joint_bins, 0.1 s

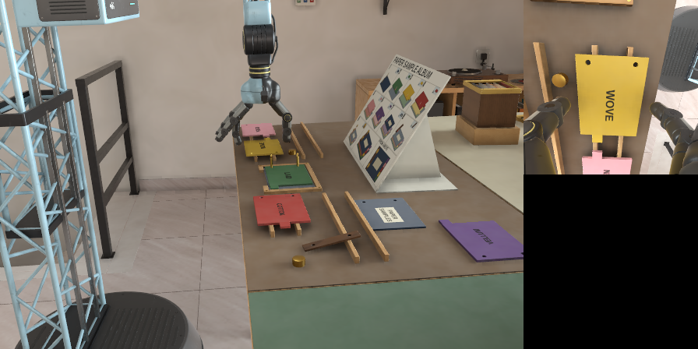R joints -28 62 -16 123 -75 -14 -89, 522 107 49, 0 0 -100, -100 -7 0, 118, tips 0 -72 176, 30 125 157, 0 69 178, -30 125 157. Torso joints 796. Camera 526 -1330 448, -1 94 -34, 100 -1 -3

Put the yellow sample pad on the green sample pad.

127 131 127 126 131 127 126 197 128 128 128 128 128 128 128 128 128 128 128 128 128
